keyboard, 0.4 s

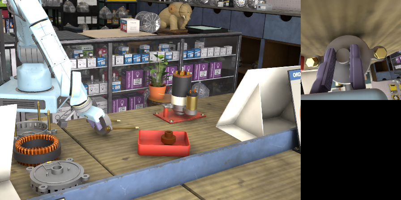R -188 485 1263, 34 87 36, -74 0 68, 23. Base. Camera 527, 1 29 96, 100 -3 0

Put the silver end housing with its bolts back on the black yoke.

> d6 r24 w6 k6 j6 x23
